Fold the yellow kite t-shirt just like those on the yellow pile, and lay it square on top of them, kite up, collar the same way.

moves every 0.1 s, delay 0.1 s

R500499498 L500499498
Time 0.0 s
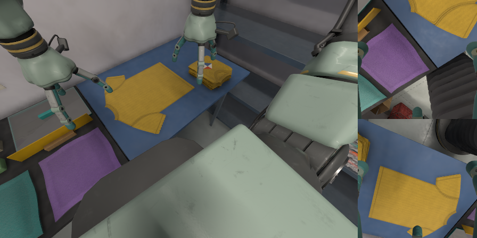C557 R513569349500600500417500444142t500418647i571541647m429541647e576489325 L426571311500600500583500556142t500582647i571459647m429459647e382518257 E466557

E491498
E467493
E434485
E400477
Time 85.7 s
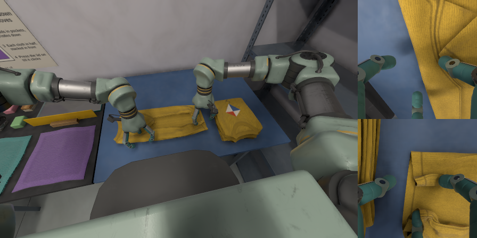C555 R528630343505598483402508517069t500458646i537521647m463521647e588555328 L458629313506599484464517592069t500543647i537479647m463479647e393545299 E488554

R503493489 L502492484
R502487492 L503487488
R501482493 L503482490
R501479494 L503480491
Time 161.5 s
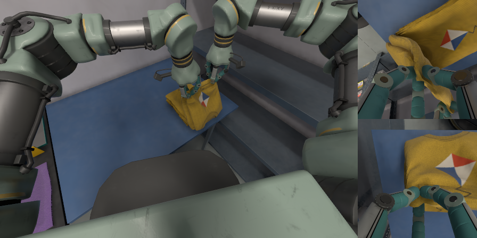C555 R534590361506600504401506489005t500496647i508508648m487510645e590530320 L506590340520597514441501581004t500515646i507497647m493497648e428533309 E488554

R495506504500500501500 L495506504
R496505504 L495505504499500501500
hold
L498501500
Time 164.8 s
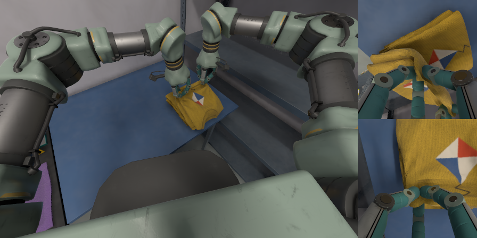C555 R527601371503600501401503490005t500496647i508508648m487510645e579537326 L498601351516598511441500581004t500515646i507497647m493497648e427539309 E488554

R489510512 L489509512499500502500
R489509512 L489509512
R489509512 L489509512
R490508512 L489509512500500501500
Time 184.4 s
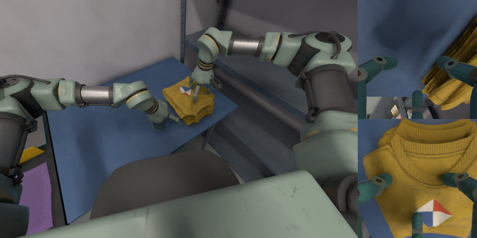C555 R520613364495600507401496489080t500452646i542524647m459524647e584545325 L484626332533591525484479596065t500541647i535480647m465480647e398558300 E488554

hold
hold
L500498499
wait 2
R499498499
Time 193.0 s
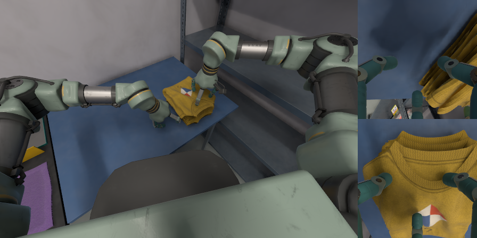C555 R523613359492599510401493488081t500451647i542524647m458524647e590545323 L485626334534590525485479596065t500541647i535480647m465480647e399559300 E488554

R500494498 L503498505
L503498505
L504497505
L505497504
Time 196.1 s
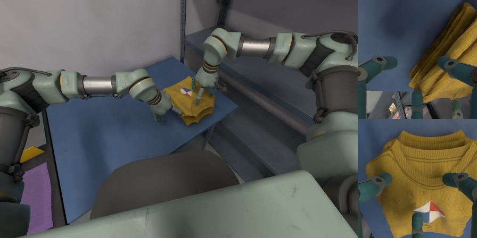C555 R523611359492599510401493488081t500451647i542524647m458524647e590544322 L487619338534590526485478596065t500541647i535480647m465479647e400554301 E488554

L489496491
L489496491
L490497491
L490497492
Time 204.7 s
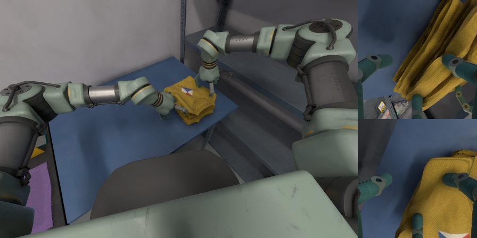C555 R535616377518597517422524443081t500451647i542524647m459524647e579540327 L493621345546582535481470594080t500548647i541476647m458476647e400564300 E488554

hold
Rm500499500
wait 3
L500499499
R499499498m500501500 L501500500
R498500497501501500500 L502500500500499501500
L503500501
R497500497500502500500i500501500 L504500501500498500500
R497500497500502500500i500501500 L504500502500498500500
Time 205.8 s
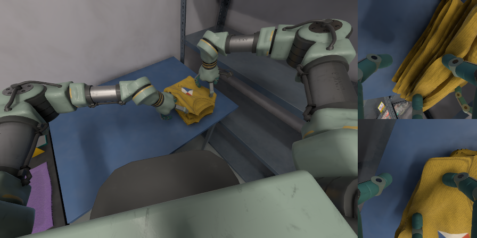C555 R535616377518597517421524444080t500451647i542524647m459524647e579540327 L493622345545582536481470593080t500548647i541476647m458476646e401564301 E488554

R496500496500502500500 L504501502500497500500
R496500496500502500500m499501500 L504501502500497500500
R497500496500502500500 L504501501500497500500
R497500496500502500500i500502500 L504500501500497500500t500501500
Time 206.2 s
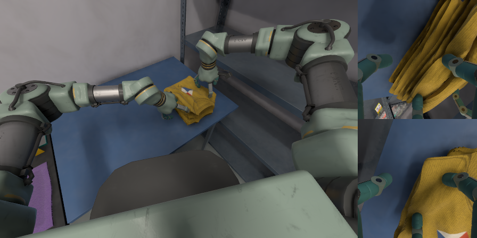C555 R534616376518597517420524445080t500451647i542523646m459524647e579540327 L494622346544582537479470593080t500548647i541476647m458476646e403564302 E488554

R497500496500502500500 L504499501500497500500m500499501
R496500496500502500500 L504498501
R496500496500503500500 L504498500500497500500
R496500496 L504498500m500499500
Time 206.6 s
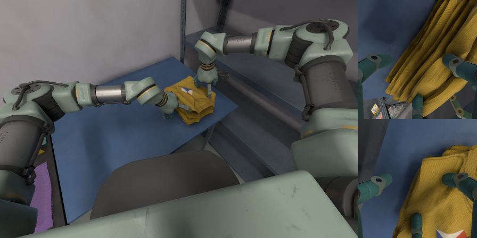C555 R533616376518597516419524447080t500451647i541524646m458523647e578540327 L496622347543582538476470592080t500548647i541476647m458476647e404564302 E488554

R496500496500502500500m500502500 L504499501500497500500
R497501496500502500500 L503499501
R497501496500502500500i501502501 L503499501500497501500
R497500496500502500500m499503500 L503500501
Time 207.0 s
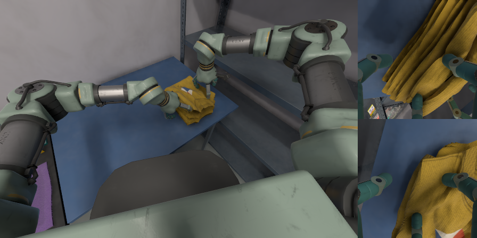C555 R532616375518597516417524449080t500451647i541523646m458523646e577540327 L497622347542582539473470592080t500548647i541476647m459476647e406565303 E488554

R497500496500502500500i501503501 L504500501501498500500
R497500496i502504500 L503500501501498500500t500501499
Rm500503500 L502500501
Ri502505500
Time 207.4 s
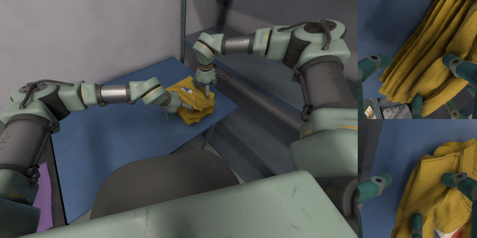C555 R531616374519597515416524451080t500451647i541523647m458524646e577540328 L498622348541582540471470591080t500548647i541476647m459476647e407565304 E488554

R498500498
hold
L500500499t500500501
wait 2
Rm500502501
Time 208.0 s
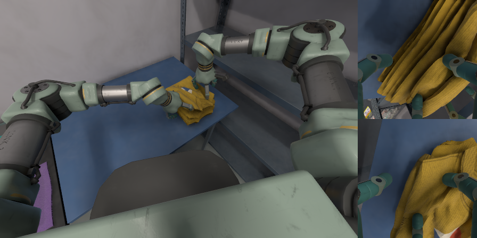C555 R531616374519597515416524451081t500451647i542524646m458525646e577540328 L498622348541582541470470591080t500548646i541476647m458476647e408565304 E488554

hold
hold
Rm500501500
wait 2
L499500499
hold
L498500498
Rm499502500 L497500497500501500500
L496500497m500499500
Ri501504501 L495500496
L495500496500502501500
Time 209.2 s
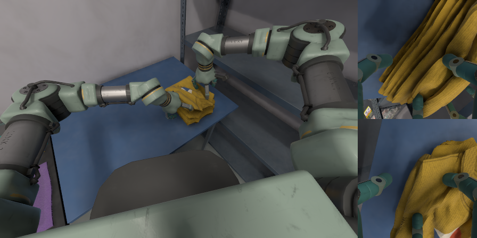C555 R531616374519597515416524451081t500451647i542524646m458524647e577540328 L498622348541582541471470591081t500548647i541476647m457476647e407565303 E488554

L495499496
L495499496m502499500
Rm500501500 L494499496500502500500m503499500
L494499495
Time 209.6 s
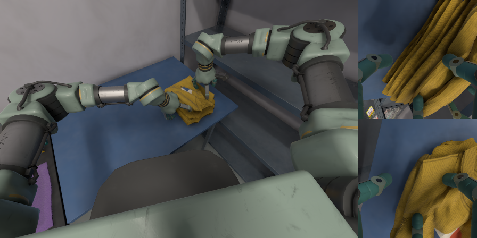C555 R531616374519597515416524451081t500451647i541524647m458524647e577540328 L496622347541582540472470591081t500548647i541476647m456476647e405565303 E488554

L494499496m503499500
L495499496500501500500
Ri502503500 L496499496500501500500m503500500
L496499496
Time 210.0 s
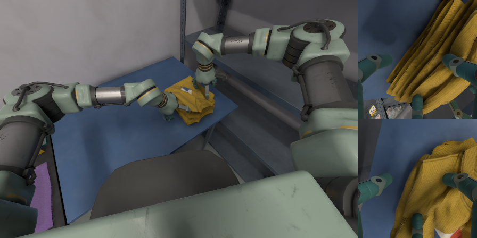C555 R531616374519597515416524451081t500451647i541524647m458524647e577540328 L495622346542582539474470592081t500548647i541476647m457475647e403565302 E488554

L497499497500501500500m503500500
L497498497
L498495498m503500500
L498492498
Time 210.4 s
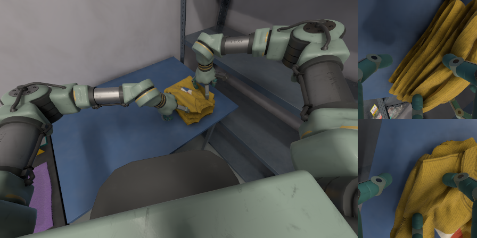C555 R531616374519597515416524451081t500451647i542524647m458524647e577540328 L494622345543582539475470592080t500548647i541476647m458476647e402565301 E488554

L499489499
L498487498m499500500
L497485497
Ri501504500 L496485496
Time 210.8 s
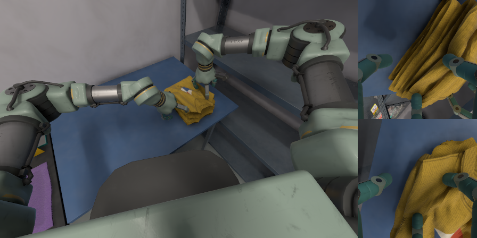C555 R531616374519597515416524451081t500451647i542524647m459524646e577540328 L494620345543582538475470592079t500548647i541476647m460476647e402563301 E488554

L495487496
L496490496
L496492496
Rm499501501
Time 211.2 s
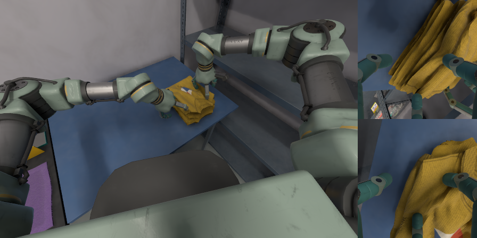C555 R531616374519597515416524451081t500451647i542524647m459524646e577540328 L492616344543582539475470592080t500548647i541476647m459476647e400561301 E488554

Ri501503500
hold
Rm499501500
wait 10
Rm499502499
hold
hold
hold
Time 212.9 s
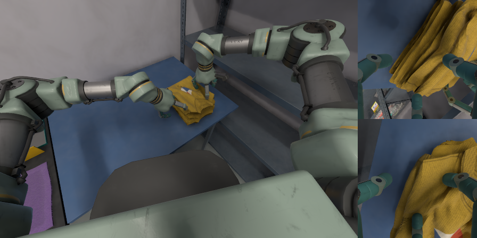C555 R531617374519597515416524451081t500451647i542524646m458524646e577540328 L492615344543582539475470592080t500548647i541476647m459476647e400560301 E488554

hold
Rm500501501
Ri502503500 L500498499500501501500
L501497500499501502500
L503496502497501503500
L504495503496501504500
L505495504496501505500
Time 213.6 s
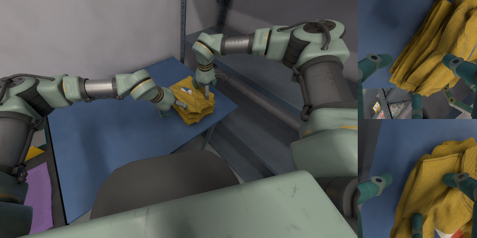C555 R531616374519597515416524451081t500451647i542524646m458524647e577540328 L492614344541583537476471593080t500548647i541476647m459476647e401559301 E488554

L505495504495502505500
Ri501503501 L506495505495502506500
L507495506495502506500
L508495506494502507500
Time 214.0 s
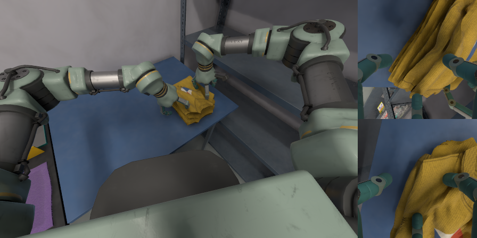C555 R531616374519597515416524451081t500451647i542524647m458524647e577540328 L494613346537588531480475595080t500548647i541476647m459476647e405555304 E488554

L508496507494502508500
L509497506493502509500
L509498507493502511500
L509500506492502512500
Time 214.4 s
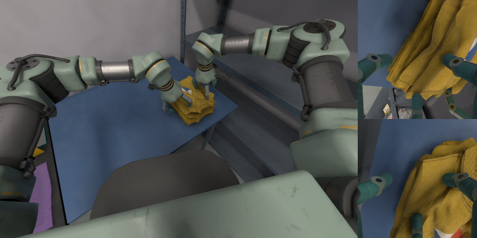C555 R531616374519597515416524451081t500451647i542524647m458524647e577540328 L497613348529593524484480597080t500548647i541476647m459476647e413550307 E488554

L508501506493502512500
L506503504494501509500
L504504503496501506500
L502506502
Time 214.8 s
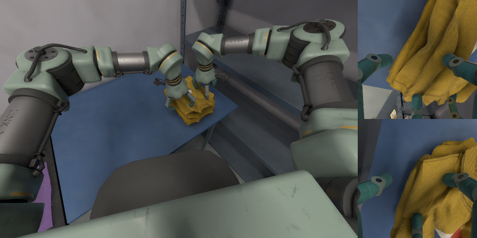C555 R531616374519597515416524451081t500451647i542524647m458524647e577540327 L499614350518597516488486598080t500548647i541476647m459476647e424546310 E488554

L501507500
L500508499
L500507499
L499506498
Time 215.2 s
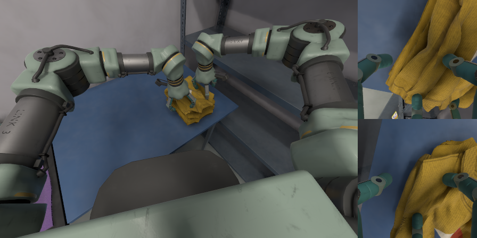C555 R531616374519597515416524451081t500451647i542524647m458524647e577540327 L499616350517597515489487598080t500548647i541476647m459476647e427547310 E488554

Ri501502500 L498504497m499500500
L497502497t500499500
L496500496
L495500496
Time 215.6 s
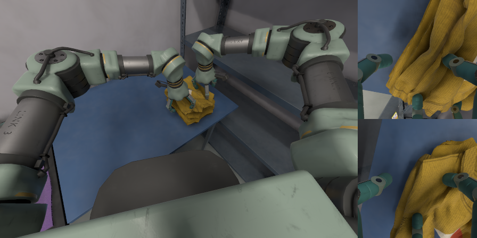C555 R531616374519597515416524451081t500451647i541524647m458524647e577540328 L499618350517597515489486598080t500548647i541476647m458476647e427548310 E488554

L495500495
L494499496
L494499495
L494499495
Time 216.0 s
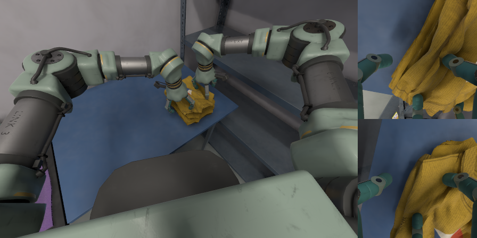C555 R531616374519597515416524451081t500451647i542524647m458524647e577540328 L498618349517597515489487598080t500548647i541476647m458477647e425548310 E488554

L494499495
L494499495
L494499495m501499500
Ri502503500 L494499495
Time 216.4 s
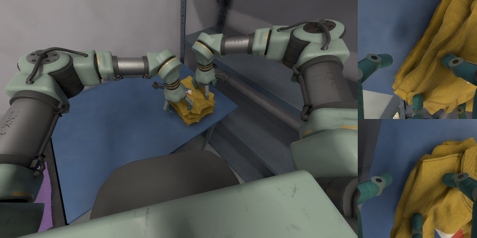C555 R531616374519597515416524451081t500451647i542524647m458524647e577540328 L496618348517597515489487598080t500548647i541476647m458476647e423548310 E488554

L494499495
L495499496m501499500
L496499496
L497499497
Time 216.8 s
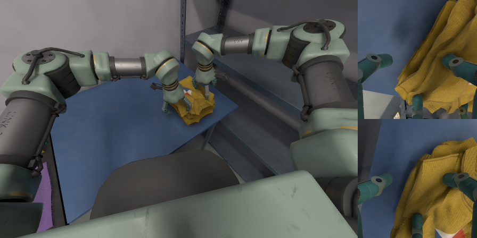C555 R531616374519597515416524451081t500451647i542524646m458524647e577540327 L494618347517597515489487598080t500548647i541476647m458476647e422548309 E488554

hold
Ri501502500 L498499498t500500499
hold
Lm501499500
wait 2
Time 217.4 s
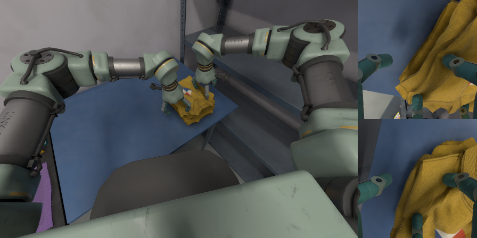C555 R531617374519597515416524451081t500451647i542524646m458524647e577540327 L494618346517597515489487598080t500548646i541476647m458476647e421548309 E488554

hold
Ri501502501 Lt500500501
L498499498
hold
hold
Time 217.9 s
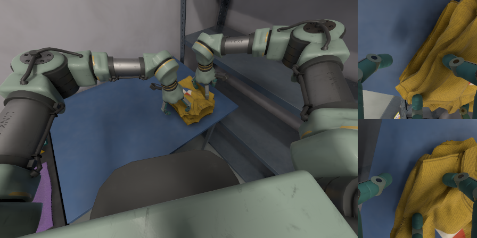C555 R531616374519597515416524451081t500451647i542524647m458524647e577540327 L494618346517597515489487598080t500548647i541476647m458476647e421548309 E488554

hold
L500500499500499500500m501500500
L501500500500498500500
L502500500500497500500t500499500
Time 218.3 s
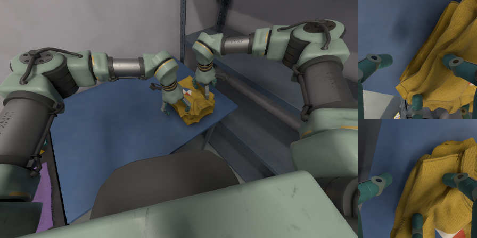C555 R531616374519597515416524451081t500451647i542524647m458524647e577540328 L494618346517597515488487598080t500548647i541476647m458476647e420548309 E488554

L502499500500496500500
L503499500500495500500m501500500
L504499500500494500500
L504499500500494500500e509497502
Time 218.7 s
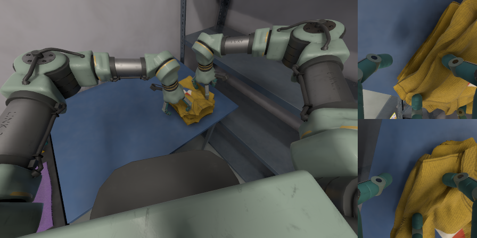C555 R531616374519597515416524451081t500451647i542524647m458524647e577540328 L495618347516597516484487598079t500547647i541476647m459476647e422548309 E488554

Ri501503500 L504499500500494500500e509498502
L504499501500494500500
L504499501500494500500t500501500m499500500
L504499501501494500500
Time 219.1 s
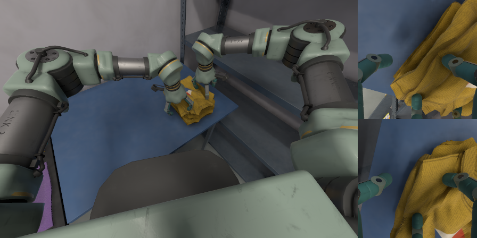C555 R531616374519597515416524451081t500451647i542524647m458524647e577540328 L496618347515598517478487597079t500547647i541476647m460476646e424547310 E488554

L503499500501494500500
L503499500500495500500
L502498499500496500500
L501497500
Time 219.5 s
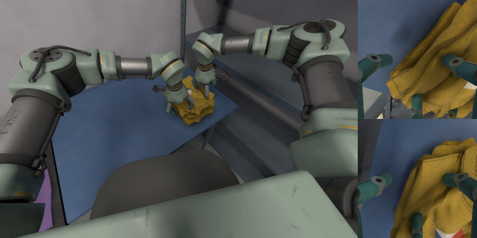C555 R531616374519597515416524451081t500451647i542524647m458524647e577540328 L497618348514597518472486595080t500548647i541476647m459476646e425547310 E488554

L500496500
L500495499
L500494499
L499495498500501500500
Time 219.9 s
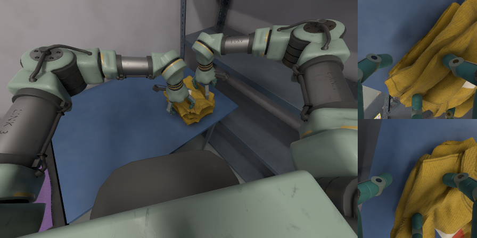C555 R531616374519597515416524451081t500451647i542524647m458524647e577540327 L498617348513597518470486594080t500548647i541476647m459476646e426546310 E488554

L497497498
L495498497500502500500
L494499496500503500500
L494499496500503500500
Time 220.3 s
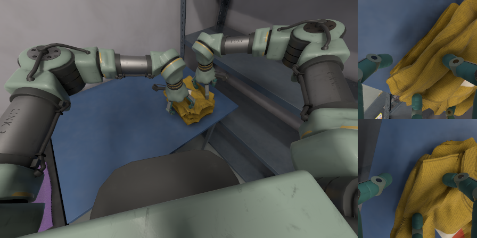C555 R531616374519597515416524451081t500451647i542524647m458524647e577540327 L497616348513597518471487595080t500548647i541476647m459476646e425546310 E488554

L494499496500504500500
L494499496
L494499496500504500500
L494499496500504500500
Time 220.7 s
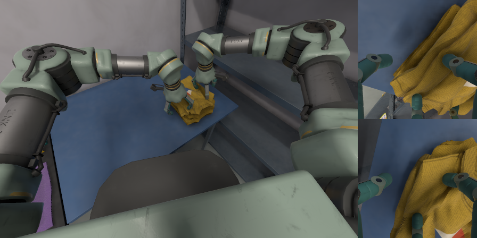C555 R531616374519597515416524451081t500451647i542524647m458524647e577540327 L496616347514597517474487596080t500548647i541476647m459476646e424545309 E488554

L494498496500504500500
L494498495500503500500
L494498495500503500500
L494499496500503500500
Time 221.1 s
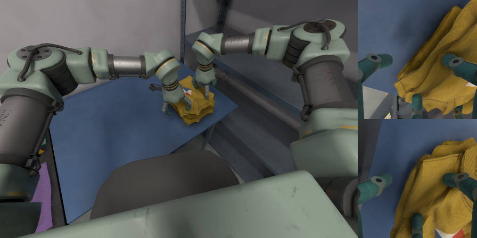C555 R531616374519597515416524451081t500451647i542524647m458524647e577540327 L494616346515597517479487597080t500548647i541476647m459476646e421545309 E488554

L494499496500503500500
L494499497500503499500
L495499497500503499500
R499499499i502502500 L496497497
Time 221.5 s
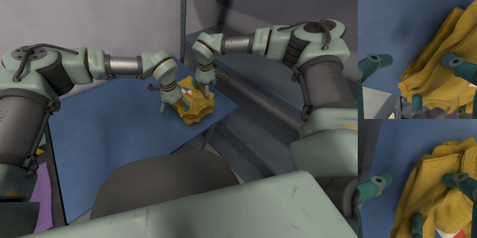C555 R531616374519597515416524451081t500451647i542524647m458524647e577540327 L492616345515597516482487597080t500548647i541476647m459476646e419545309 E488554

R500496499 L497495497
R500493498 L497491497
R500490498i501502500 L496489496
R499488498 L495486495
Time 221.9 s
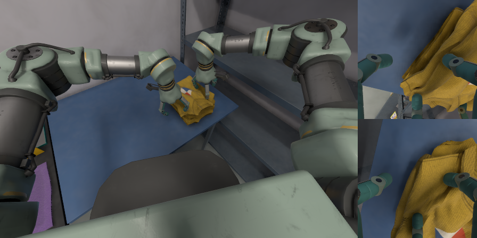C555 R531615374519597515416524451082t500451647i543525647m458525647e577540327 L491615344516597516483487598080t500548647i541476647m459476646e418545308 E488554

R499486499i499499500 L493485494
R499487499m500499500 L491486492
R499488499 L490488491
R499490499i499499500 L490491491
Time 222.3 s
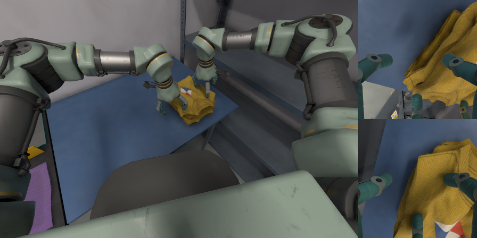C555 R531612373519597515416524451082t500451647i542525647m458525647e577537327 L489611342516597516483487598080t500548647i541476647m459476646e416542307 E488554

R499492499 L490493492
hold
hold
hold
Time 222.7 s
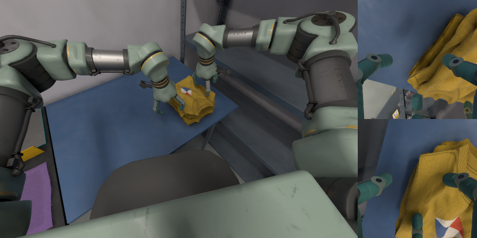C555 R531610374519597515416524451081t500451647i542524647m458524647e577536327 L487609340516597516483487598080t500548647i541476647m459476646e412540306 E488554

R500498499
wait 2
L499500499502500500500
L499501499503501500500
L499503499504501500500
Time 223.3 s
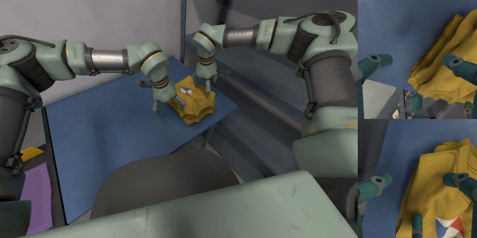C555 R531610374519597515416524451081t500451647i542524647m458524647e577536327 L487609341516597517483486598080t500548647i541476647m459476646e412540306 E488554

L500504499505501500500
L500505499506501500500
L500505499507501500500
L499506499507502500500
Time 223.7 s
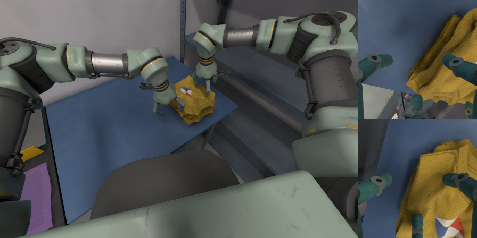C555 R531610374519597515416524451081t500451647i542524647m458524647e577536327 L487611341516596522485481597080t500548647i541476647m459476646e412541306 E488554

R499498498 L500507500508502500500
L500508500508502500500
L501508500508502500500
L501508500508502499500
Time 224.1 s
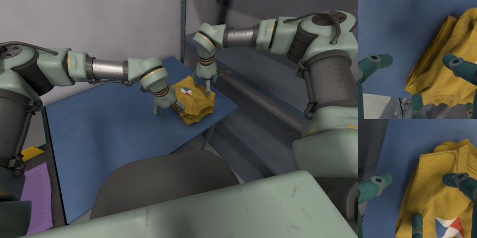C555 R531610374519597515416524451081t500451647i542524647m458524647e577536327 L487613341517594529487473595080t500548647i541476647m459476646e411542306 E488554

L501508500508502499500
L501508501508502499500
L502506501508502499500
L503505502507502499500
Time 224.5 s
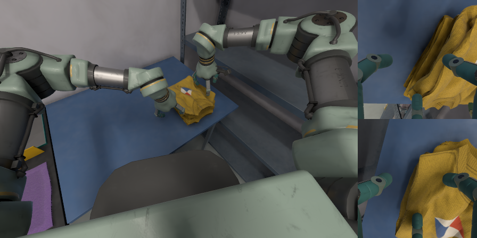C555 R531610374519597515416524451081t500451647i542524647m458524647e577536327 L487616342518591537488464593080t500548647i541476647m459476646e410545306 E488554

L504503502
L505502502503501500500
L506500503
L505500503
